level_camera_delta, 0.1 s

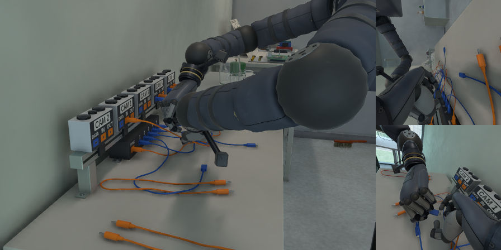R -2 301 865, 19 94 -28, -75 -5 -66, 16, tips 17 25 106, 17 69 107, 7 44 74, -10 40 66, -21 38 58. L 9 311 845, -46 63 62, -73 12 -67, 0, tips 17 -37 106, 19 -54 108, 6 -45 62, -10 -43 56, -22 -42 51. Base. Camera 397, 0 31 95, 100 -1 0

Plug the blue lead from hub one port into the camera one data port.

R506482541503500502501t500500500i500500500m500500500r500500499l500500500 L500499500500500500500t501495498i501505498m500500500r500500500l500500500 B500500500
